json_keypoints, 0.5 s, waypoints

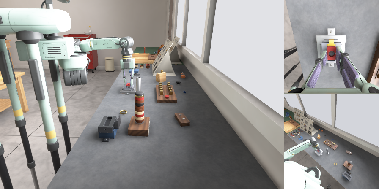R 520 177 58, 3 0 -100, 97 -25 3, 25. Base. Camera 377 -976 417, 18 92 -36, 98 -20 0
{"arm": {"points": [516.4, 176.8, 177.8, 497.9, 182.0, 57.3, 541.1, 171.1, 58.4]}, "base": [0.0, 0.0, 0.000]}

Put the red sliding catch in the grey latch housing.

{"arm": {"points": [506.7, 179.2, 172.0, 497.5, 181.7, 50.6, 536.8, 171.4, 54.3]}}
